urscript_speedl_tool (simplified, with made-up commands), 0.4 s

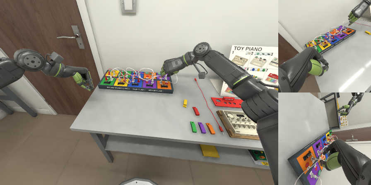R 161 349 538, -12 83 54, -98 0 -22, 11, tips 15 29 124, 15 65 126, 6 44 74, -10 40 65, -22 39 59. L -231 322 392, 37 92 -12, -34 1 -94, 0, tips 14 -37 124, 19 -48 125, 6 -44 68, -10 -41 61, -21 -40 55. Base. Head 6 42. Camera 465, 0 67 74, 100 0 0

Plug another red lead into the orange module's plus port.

right: speedl(in_tool([0.007, 0.001, -0.008, 0.01, 0.04, 0.13]), a=5)
right: rq_move(227)
right: set_thumb([0.000, 0.000, 0.000])
right: set_index([0.000, 0.000, 0.000])
right: set_middle([0.000, 0.000, 0.000])
right: set_ring([0.000, 0.000, 0.000])
right: set_little([0.000, 0.000, 0.000])
left: speedl(in_tool([0.007, -0.002, 0.003, 0.00, 0.00, -0.01]), a=5)
left: rq_move(255)
left: set_thumb([0.000, 0.000, 0.000])
left: set_index([0.000, 0.000, 0.000])
left: set_middle([0.000, 0.000, 0.000])
left: set_ring([0.000, 0.000, 0.000])
left: set_little([0.000, 0.000, 0.000])
set_base([0.000, 0.000, 0.000])
set_head([0.00, 0.00])
